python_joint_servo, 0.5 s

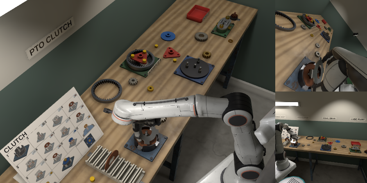R joints -43 15 93 -71 120 73, 471 228 115, -16 -7 -98, 33 -94 1, 68, tips 21 6 177, 21 126 178, 9 64 89, -15 61 79, -31 59 72. Torso joints 399. Base. Camera -159 778 1275, 53 -42 -73, -62 -78 0
arm.servo_j([-0.753, 0.258, 1.619, -1.241, 2.088, 1.272])
arm.gripper.move(0.068)
arm.move_thumb(0.021, 0.006, 0.177)
arm.move_index(0.021, 0.126, 0.178)
arm.move_middle(0.009, 0.064, 0.089)
arm.move_ring(-0.015, 0.061, 0.079)
arm.move_little(-0.031, 0.059, 0.072)
torso.move(0.399)
base.move(0.000, 0.000, 0.000)

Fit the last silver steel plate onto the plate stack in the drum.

arm.servo_j([-0.752, 0.284, 1.678, -1.178, 1.978, 1.375])
arm.gripper.move(0.053)
arm.move_thumb(0.021, 0.015, 0.177)
arm.move_index(0.022, 0.117, 0.178)
arm.move_ring(-0.014, 0.060, 0.079)
arm.move_little(-0.030, 0.059, 0.072)
